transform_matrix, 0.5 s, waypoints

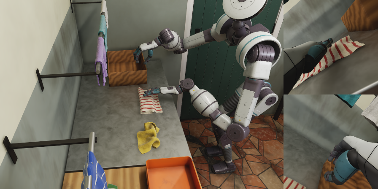R 729 -133 1045, 31 0 -95, 95 0 31, 36, tips 22 30 153, 30 86 155, 6 86 155. L 619 17 785, 46 2 -89, -89 0 -46, 35, tips 74 -128 91, 38 -177 120, 6 -188 127. Base. Camera 867 1406 1913, -7 -79 -60, -100 9 -1
right matrix: 0.003 0.950 0.312 0.729 1.000 -0.004 0.003 -0.133 0.004 0.312 -0.950 1.045; gripper: 0.036; thumb: 0.022 0.030 0.153; index: 0.030 0.086 0.155; middle: 0.006 0.086 0.155
left matrix: 0.007 -0.887 0.462 0.619 -1.000 0.000 0.015 0.017 -0.014 -0.462 -0.887 0.785; gripper: 0.035; thumb: 0.074 -0.128 0.091; index: 0.038 -0.177 0.120; middle: 0.006 -0.188 0.127
base: 0.000 0.000 0.000

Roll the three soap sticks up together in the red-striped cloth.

right thumb: 0.021 0.030 0.153; index: 0.030 0.087 0.155; middle: 0.006 0.086 0.154
left matrix: 0.006 -0.978 0.207 0.677 -1.000 -0.004 0.008 0.017 -0.007 -0.207 -0.978 0.850; gripper: 0.034; thumb: 0.072 -0.128 0.092; index: 0.037 -0.178 0.119; middle: 0.006 -0.189 0.126
